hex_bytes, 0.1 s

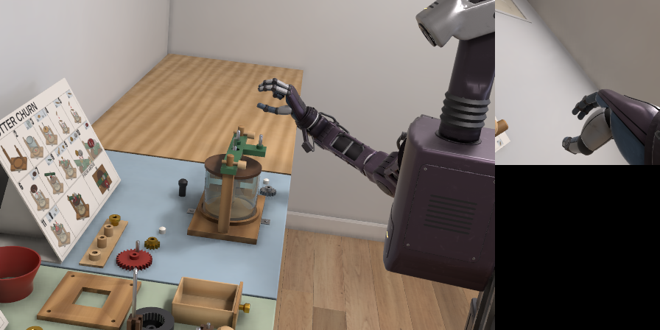R 82 446 1540, -99 0 13, -3 -97 -25, 38, tips 12 14 104, 20 64 105, 5 65 105, -8 33 55, -17 32 50. Base. Camera 710, 4 38 92, 99 -10 0

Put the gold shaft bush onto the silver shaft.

80F8718A88897DA84286F800800800800800800800800800800800800800800800800800800
